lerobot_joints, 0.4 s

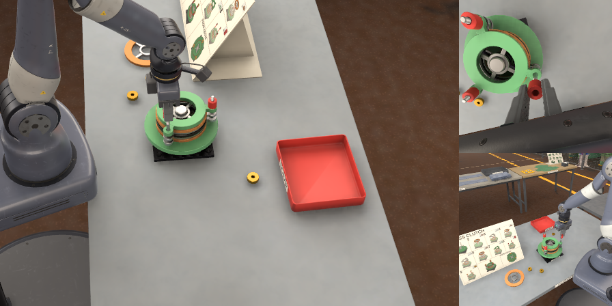R joints 4 18 117 0 45 14, 363 -21 971, 1 -1 -100, -30 -95 0, 21. Torso joints 541. Base. Camera -95 -1137 2277, 31 56 -77, 90 -44 5
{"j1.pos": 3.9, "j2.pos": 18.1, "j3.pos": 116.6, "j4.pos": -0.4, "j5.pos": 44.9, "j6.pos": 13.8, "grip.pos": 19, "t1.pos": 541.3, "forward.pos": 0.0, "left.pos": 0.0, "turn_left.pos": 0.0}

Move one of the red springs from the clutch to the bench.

{"j1.pos": 7.6, "j2.pos": 18.3, "j3.pos": 112.0, "j4.pos": -0.3, "j5.pos": 49.2, "j6.pos": 10.0, "grip.pos": 0, "t1.pos": 541.2, "forward.pos": -0.2, "left.pos": 0.1, "turn_left.pos": 0.0}
